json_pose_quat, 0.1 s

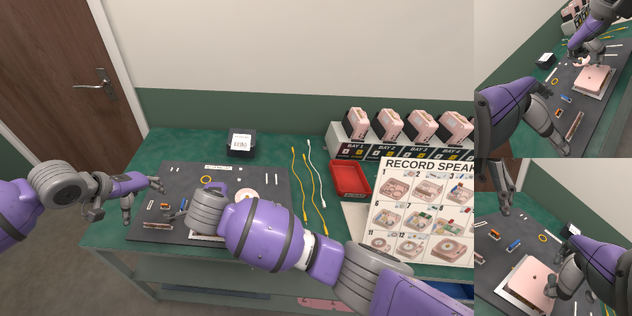R 417 100 96, 7 0 -100, 100 6 7, 13, tips 18 27 106, 18 66 107, 6 43 74, -10 40 66. L 391 282 135, 0 0 -100, -88 48 0, 96, tips 15 12 123, 23 -106 124, 6 -106 125, -10 -40 66. Base. Head 5 45. Camera 101 7 625, 71 6 -70, 8 -100 0
{"right": {"position": [0.417, 0.100, 0.096], "rotation": [0.023, 0.686, 0.726, 0.024], "gripper": 0.013, "thumb": [0.018, 0.027, 0.106], "index": [0.018, 0.066, 0.107], "middle": [0.006, 0.043, 0.074], "ring": [-0.010, 0.040, 0.066]}, "left": {"position": [0.391, 0.282, 0.135], "rotation": [0.002, -0.511, 0.859, 0.000], "gripper": 0.096, "thumb": [0.015, 0.012, 0.123], "index": [0.023, -0.106, 0.124], "middle": [0.006, -0.106, 0.125], "ring": [-0.010, -0.040, 0.066]}, "base": [0.000, 0.000, 0.000], "head": [0.080, 0.781]}

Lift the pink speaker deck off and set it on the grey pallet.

{"right": {"position": [0.411, 0.105, 0.095], "rotation": [0.024, 0.708, 0.705, 0.026], "index": [0.018, 0.067, 0.108], "middle": [0.006, 0.044, 0.074], "ring": [-0.010, 0.040, 0.065]}}
